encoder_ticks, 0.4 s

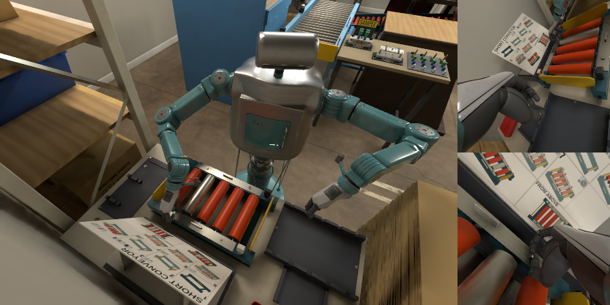R joints 59 47 -61 95 34 -69 57, 584 -282 72, 1 -1 -100, 98 -17 1, 0, tips 10 37 106, 25 56 107, 6 44 72. L joints 102 68 -87 114 93 -58 2, 479 241 247, 0 -1 -100, -71 70 -1, 20, tips 15 -29 125, 21 -64 125, 4 -64 125. Torso joints 306. Base. Camera 897 58 941, -62 -20 -76, -31 95 1
2721,2580,1350,3132,2433,1263,2699,0,10,37,106,25,56,107,6,44,72,3204,2820,1058,3350,3108,1384,2076,20,15,-29,125,21,-64,125,4,-64,125,306,0,0,2048

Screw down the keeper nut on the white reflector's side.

2721,2580,1350,3132,2432,1263,2700,0,18,39,104,19,53,106,6,44,72,3204,2820,1058,3350,3109,1384,2075,20,15,-29,124,21,-64,125,4,-64,125,306,0,0,2048
